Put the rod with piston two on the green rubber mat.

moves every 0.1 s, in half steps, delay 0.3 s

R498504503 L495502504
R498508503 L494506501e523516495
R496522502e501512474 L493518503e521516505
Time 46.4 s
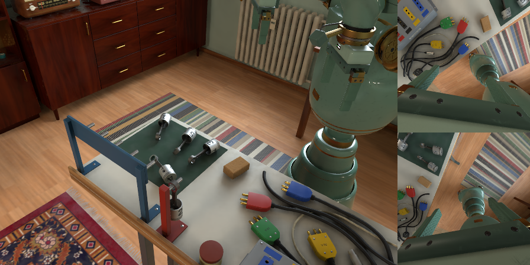C538 R550592495499600500494500600110e566542569 L582593411501600501495499600110e649531397

R493538503e497528473 L492534504e519528508
R493550503e493538475 L492546504498500499500e518540506
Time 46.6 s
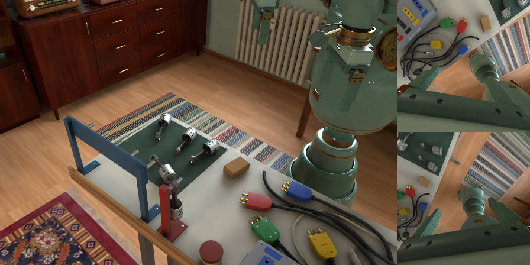C538 R550593494499600500494499600110e566542569 L582593411500600501495499600110e649531396

R495554504500500497500e492542477 L494554501e519548501
R496550502e493538475 L496548502e521554495
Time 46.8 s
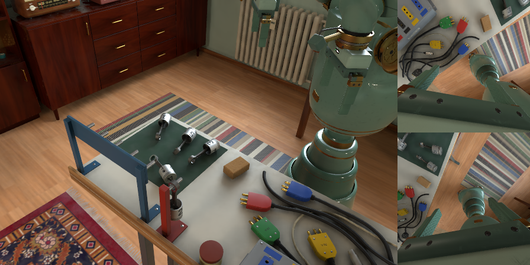C538 R550595494499600501494499600110e566543569 L582596411500600501495499600110e648531398

R498542503e496534475 L496538502e523560489
R500540503e495534477 L498538503e522566484
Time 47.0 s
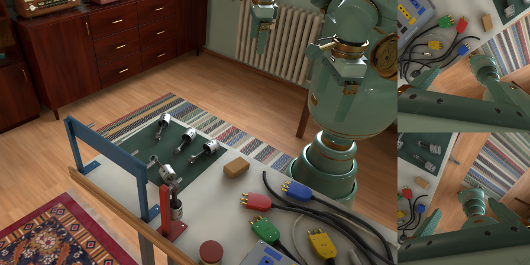C538 R549601494500600501494499600110e565548569 L581602411501600501495499600110e648534400

R498540503e493534475 L498540503e522570479
R498538503e495532477 L496538502e521572478
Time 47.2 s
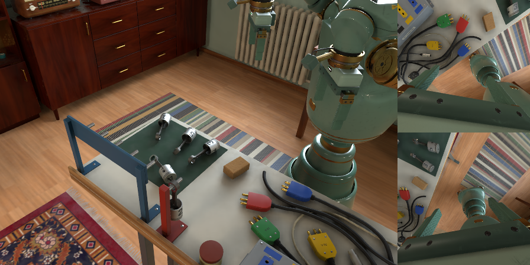C538 R549606494501600500494500600110e563553569 L581607411501600501495500600110e648538401

R499530502499500502500e497528476 L496528502e523570482
R500514503e503512475 L498512503500500500500e525550486
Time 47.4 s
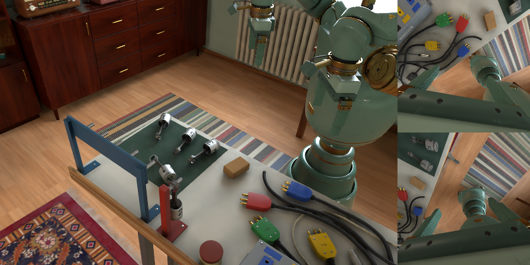C538 R550611495500600500494500600110e562557569 L582611411501600501495499600110e648543400

hold
hold
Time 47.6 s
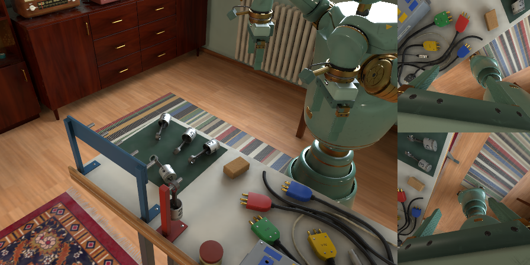C538 R549613495500600500494500600110e561562570 L582614411501600501495499600110e648549399

hold
hold
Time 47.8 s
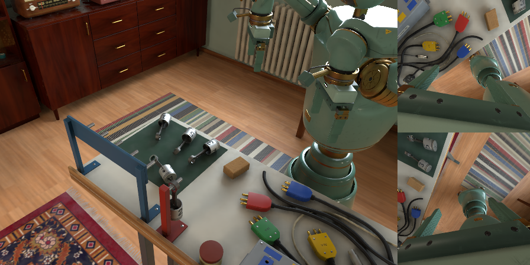C538 R550615495500600500494500600110e560564570 L582616411501600501495499600110e649554398

L490514490500498510460
L485526477500496520460
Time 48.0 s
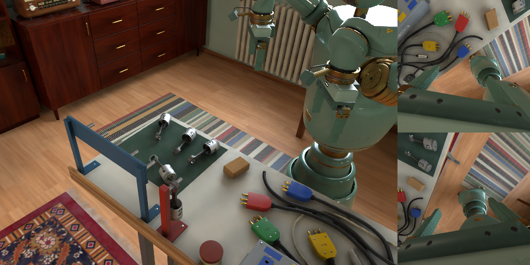C538 R550615495499600500494500600110e560564570 L582615411500600501495499600110e649554398

L477536464499494529460
L470540456500492534460
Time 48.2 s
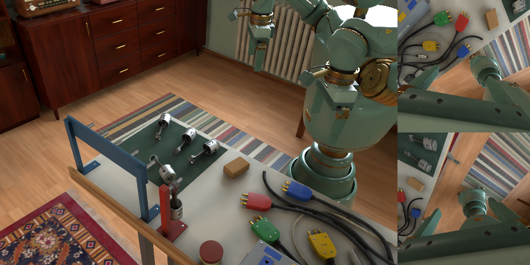C538 R550615495500600500494500600110e560564570 L582616411500600501495499600110e649554398

L461542458499490536500
L455542460496488536500
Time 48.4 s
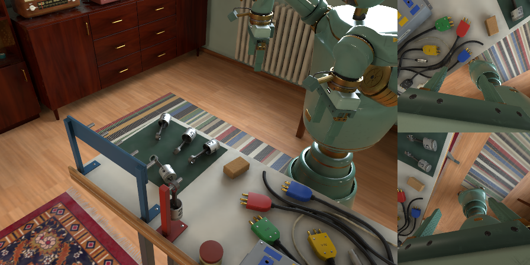C538 R550615495500600500494500600110e560564570 L580619407490600501493498600069e652558395

L448540460494486535500
L442538461493484534500
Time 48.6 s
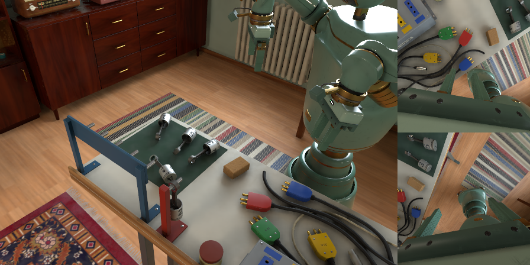C538 R550615495500600500494500600110e560564570 L577624402477597501490496599035e657567391

L435536463493480534500e514544488
L430534467491478533500e499542484
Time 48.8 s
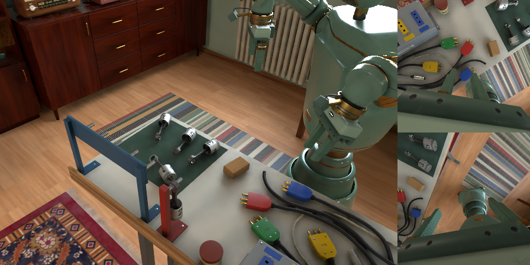C538 R550615495500600500494500600110e560564570 L572628398464593499486496599035e660574388

L423530474491476530500
L415526478490474527500
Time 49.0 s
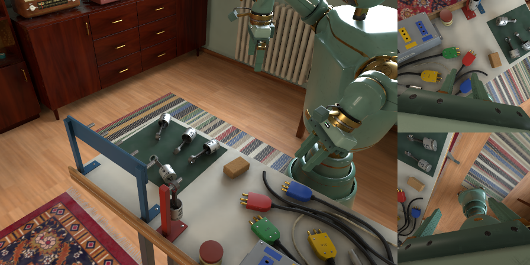C538 R550615495500600500494500600110e560564570 L566632393453588494480496598035e661579386

L408524484489472526500
L405522488488470523500
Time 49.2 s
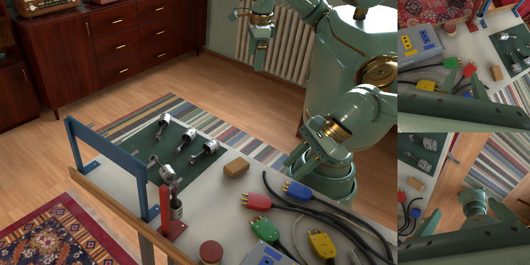C538 R550615495500600500494500600110e560564570 L559636389443582488472495596035e658583383

L399518494486470522500
L395514499485468521500
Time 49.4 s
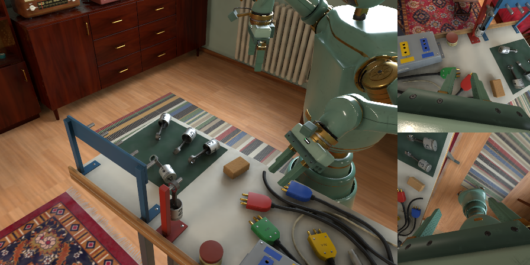C538 R550615495500600500494500600110e560564570 L550638387437575479463495593035e652588380

L394510503484466518500
L392508506483466517500e384592525
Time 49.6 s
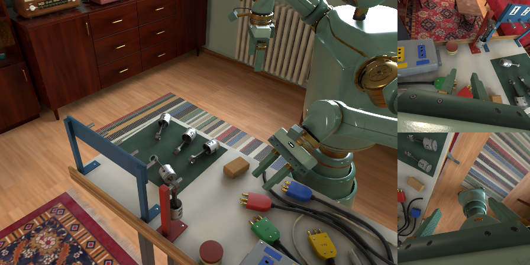C538 R550615495499600500494500600110e560564570 L542640386435570472456495590035e642596376

L392504514481466516500e385578541
L396502519482466514500
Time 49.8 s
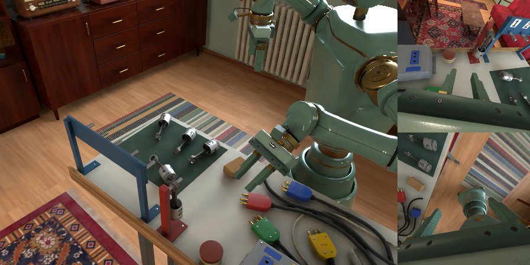C538 R550615495499600500494500600110e560564570 L529642385433562458444496583035e629608375

L413502519483472510500
L431500517484478508500
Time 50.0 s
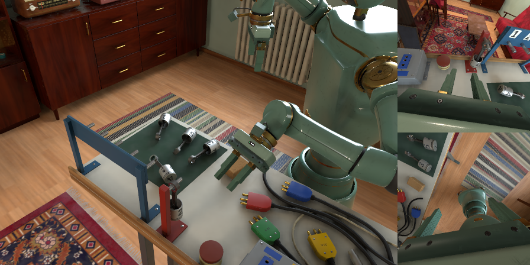C538 R550615495499600500494500600110e560564570 L517642386436555447435497576035e614619378

R499502502 L457500511489486505500
L477502505493492503500
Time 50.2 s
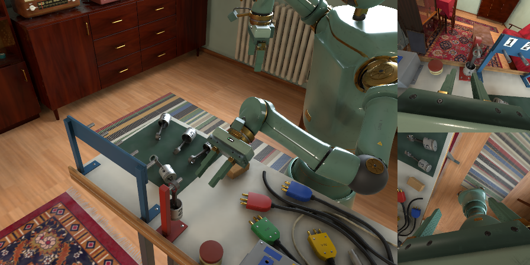C538 R550615495500600500494500600110e560564570 L506642388440549437427498568035e600628385

L489504502
hold
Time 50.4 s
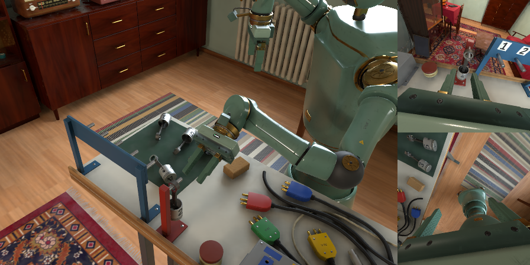C538 R550615495500600500494500600110e560564570 L500641389444544430422499563035e590632392

hold
hold
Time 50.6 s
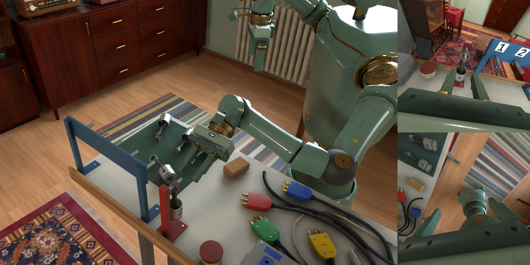C538 R550615495500600500494500600110e560564570 L498641389445543428421500561035e587633395

hold
L496504502
L495506504
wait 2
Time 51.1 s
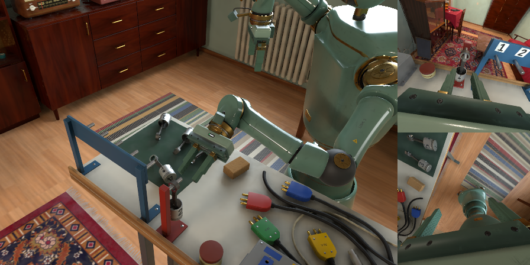C538 R550615495500600500494500600110e560564570 L498641389445542428421500561035e587633395

hold
L488512486
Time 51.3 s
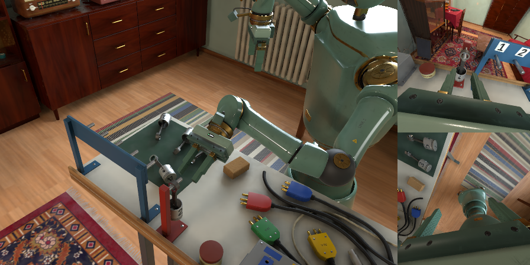C538 R550615495500600500494500600110e560564570 L498641389445542428421500561035e587633396

L477524471
L470530459
L469530458
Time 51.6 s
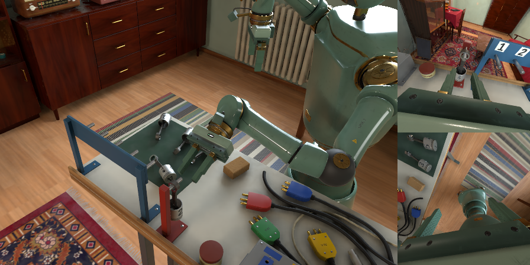C538 R550615495500600500494500600110e560564570 L498642390445542428421500561035e587633396

L472526463
L477520474
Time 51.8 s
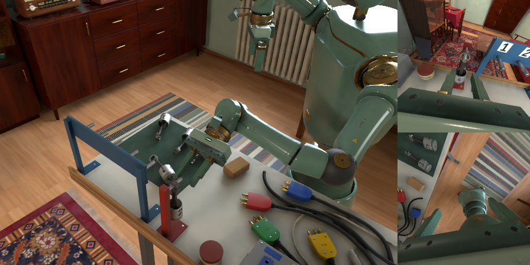C538 R550615495500600500494500600110e560564570 L495644386445543428421500561035e587633396

L483514483
L490510493
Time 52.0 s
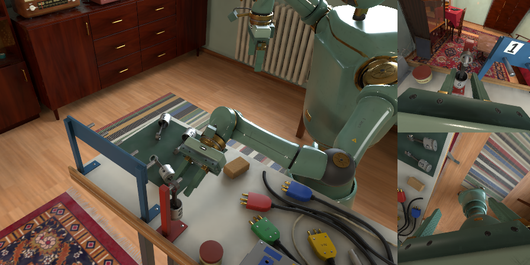C538 R550615494500600500494500600110e560564570 L492647381445543428420500561035e586632396

L496504499
hold
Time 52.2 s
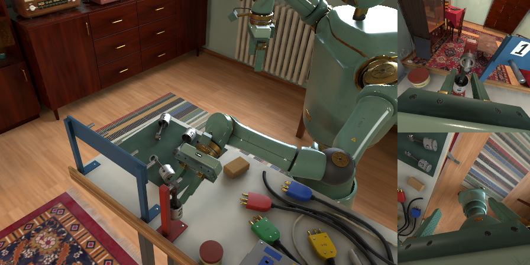C538 R550615495500600500494500600110e560564570 L490649378445543428420500561035e586632396

L497502500500500500465
hold
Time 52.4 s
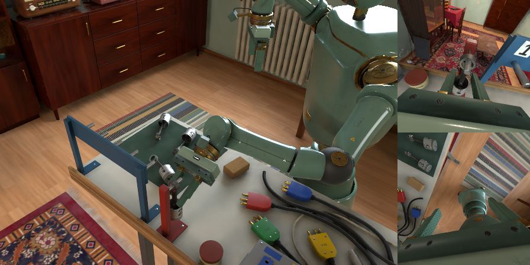C538 R550615495500600500494500600110e560564570 L489650377445543428421500561035e585632396

hold
hold
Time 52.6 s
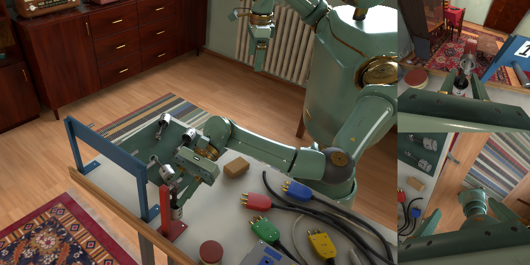C538 R550615495500600500494500600110e560564570 L489649377445543428421500561035e585632396

hold
L498500506
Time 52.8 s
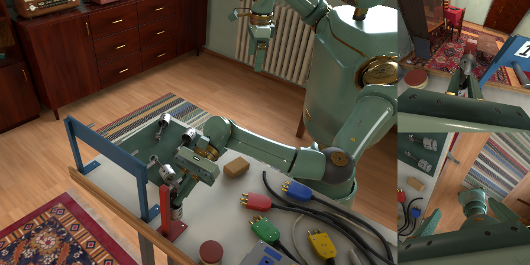C538 R550615495500600500494500600110e560564570 L489649377445542428421500561011e585632396

L502496511e518490481
L511496523
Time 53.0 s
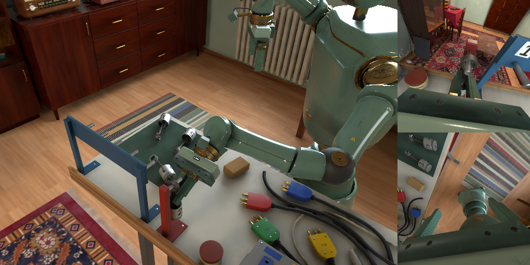C538 R550615494500600500494500600110e560564570 L489649377445542428421500561011e586632396

L523498534
L529500543
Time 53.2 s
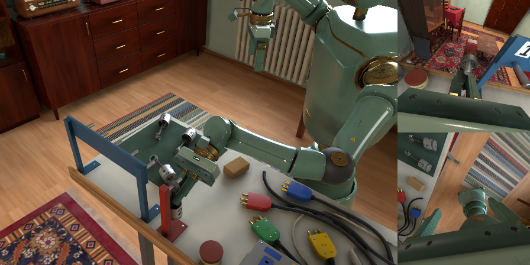C538 R550615494500600500494500600110e560564570 L489649377445543428421500561010e586632396

L530502544
L516502529
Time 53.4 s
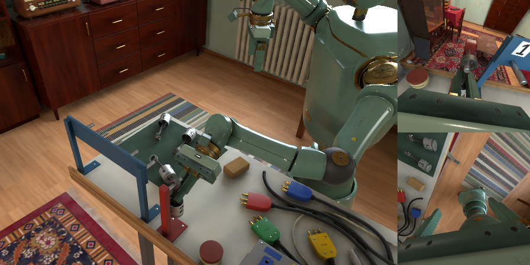C538 R550615495500600500494500600110e560564570 L490649379445543428421500561010e586632395

hold
L498502503
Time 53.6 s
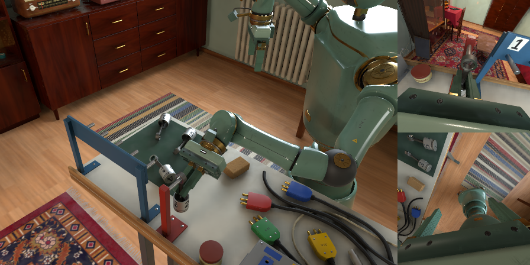C538 R550615495500600500494500600110e560564570 L494649383445543429421500561010e587633395

hold
hold
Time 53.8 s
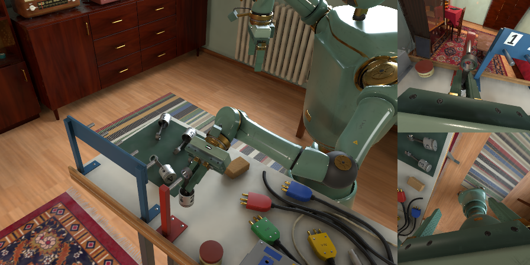C538 R550615495500600500494500600110e560564570 L496649387445543428421500561010e588634395

L499498512505494496500
L501494523511488491500
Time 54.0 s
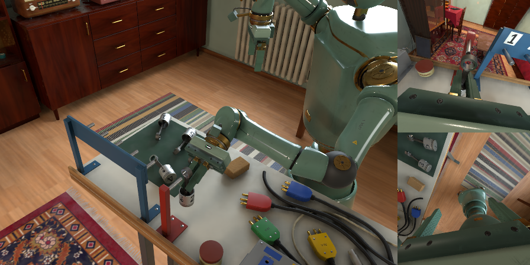C538 R550615494500600500494500600110e560564570 L496649387445543428421500561010e588634395

L500490534517480490500
L500490542521476488500e467500533
